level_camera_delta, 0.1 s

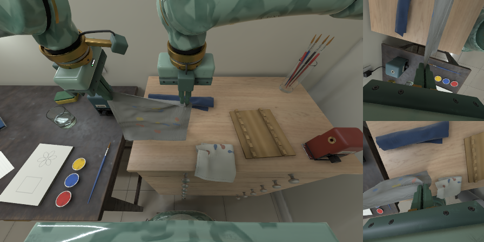R 9 266 262, 0 100 9, 100 1 -1, 2. L -196 253 263, -1 98 20, -1 20 -98, 2. Base. Head 0 55. Camera 1281, 0 82 57, 100 0 0

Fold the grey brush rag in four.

R500517515500500500501 L500517514505500500501 B500500500
